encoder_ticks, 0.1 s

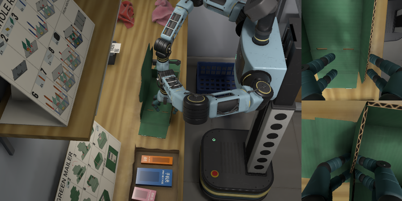R joints 101 32 -123 98 -84 62 152, 465 -136 817, 0 0 -100, 0 100 0, 0, tips 18 -7 130, 19 6 125, -19 8 125, -19 -6 124. L joints 105 31 -119 107 97 -66 65, 433 104 856, 0 0 -100, -99 10 0, 61, tips 19 37 122, 19 -40 125, -19 -38 123, -19 41 126. Torso joints 658. Base. Camera 372 1148 2235, 8 -62 -78, -100 -9 -3
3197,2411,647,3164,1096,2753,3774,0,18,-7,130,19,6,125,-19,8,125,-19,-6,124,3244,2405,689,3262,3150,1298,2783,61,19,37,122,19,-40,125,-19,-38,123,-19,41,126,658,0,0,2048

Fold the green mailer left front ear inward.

3184,2408,641,3160,1086,2736,3778,0,19,9,122,19,-11,115,-19,-6,118,-19,6,118,3265,2483,661,3264,3155,1294,2693,38,19,29,113,19,-27,111,-19,-26,110,-19,27,111,656,0,0,2048
